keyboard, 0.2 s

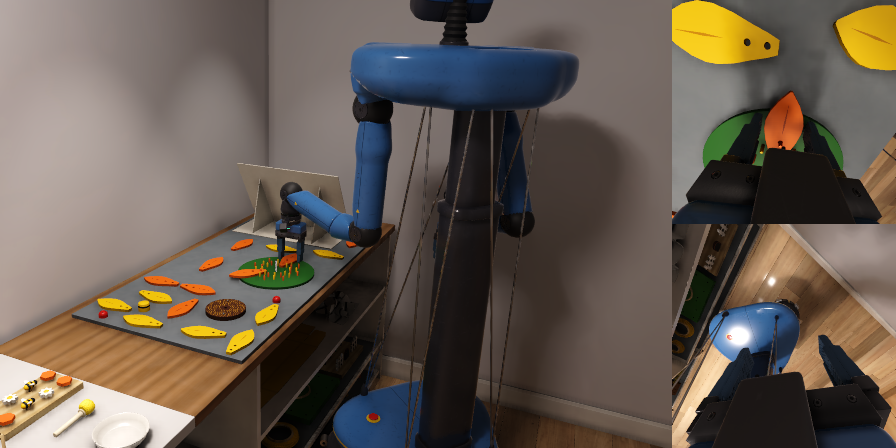R 436 759 1960, 0 100 0, 91 0 41, 94. L -128 742 1847, 0 100 0, 92 0 -38, 60. Base. Camera 1527, 1 32 95, 100 -4 0

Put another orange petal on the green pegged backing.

L> r5 z6
